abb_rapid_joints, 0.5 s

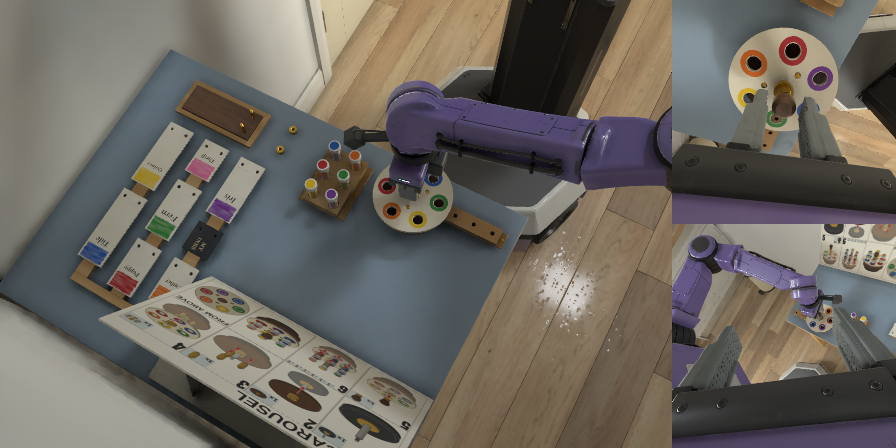R joints 144 63 85 122 121 70 -5, 356 -65 582, 24 75 -61, 83 -49 -27, 94. L joints 88 42 72 108 57 85 -18, 451 139 109, 0 0 -100, -87 -49 0, 34. Torso joints 809. Camera 775 455 1137, -17 -31 -93, -75 66 -9
T_ROB_R: MoveAbsJ [143.5,63.4,84.6,122.1,120.6,70.1,-5.4], vmax, fine, tool0;
T_ROB_R: g_MoveTo 94.0;
T_ROB_L: MoveAbsJ [87.6,42.4,71.8,108.4,57.1,85.0,-17.7], vmax, fine, tool0;
T_ROB_L: g_MoveTo 33.8;
Set_torso [809.1];

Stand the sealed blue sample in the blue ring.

T_ROB_R: MoveAbsJ [143.5,63.4,84.6,122.1,120.6,70.1,-5.5], vmax, fine, tool0;
T_ROB_L: MoveAbsJ [85.3,38.7,76.8,108.5,54.4,82.2,1.8], vmax, fine, tool0;
T_ROB_L: g_MoveTo 28.8;
